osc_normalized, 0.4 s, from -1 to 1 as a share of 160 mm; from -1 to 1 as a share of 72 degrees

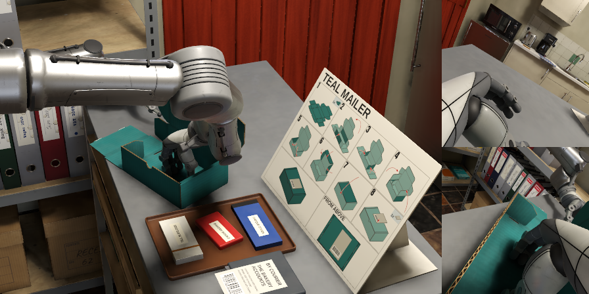R 621 -84 878, 0 0 -100, 0 100 0, 47, tips 13 19 134, 25 82 135, 6 83 135, -11 83 132. L 769 148 908, 4 -92 -39, -100 -4 -1, 45, tips 14 -20 134, 24 -81 135, 6 -81 135, -11 -82 132. Base. Camera -217 -1164 1864, 56 62 -55, 74 -67 0

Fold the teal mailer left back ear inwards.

[-0.002, -0.006, 0.001, 0.000, 0.000, 0.000, -0.08, 0.000, 0.000, 0.000, 0.000, 0.000, 0.000, 0.007, 0.007, 0.000, 0.000, 0.000, 0.000, -0.140, -0.218, -0.011, 0.001, 0.000, -0.007, 0.13, 0.000, 0.000, 0.000, 0.000, 0.000, 0.000, 0.000, 0.000, 0.000, 0.000, 0.000, 0.000, 0.000, 0.000, 0.000]
